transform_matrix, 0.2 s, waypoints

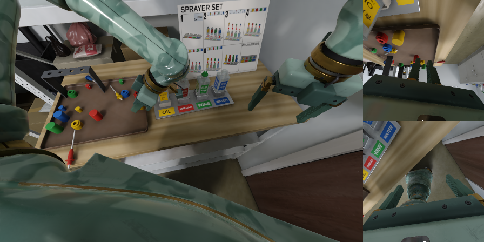R 398 -156 201, -1 0 -100, 0 -100 0, 110. L 346 246 123, -24 61 -76, -96 -24 11, 18. Base. Head 18 60. Camera 155 20 457, 48 15 -87, 31 -95 0
right matrix: 1.000 0.000 -0.010 0.398 0.000 -1.000 -0.002 -0.156 -0.010 0.002 -1.000 0.201; gripper: 0.110
left matrix: 0.113 -0.964 -0.240 0.346 -0.759 -0.239 0.605 0.246 -0.641 0.114 -0.759 0.123; gripper: 0.018
base: 0.000 0.000 0.000
head: 0.314 1.046

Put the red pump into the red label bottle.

right matrix: 1.000 0.000 -0.010 0.398 0.000 -1.000 -0.003 -0.156 -0.010 0.003 -1.000 0.201
left matrix: 0.336 -0.870 -0.361 0.319 -0.764 -0.476 0.435 0.276 -0.551 0.130 -0.825 0.119
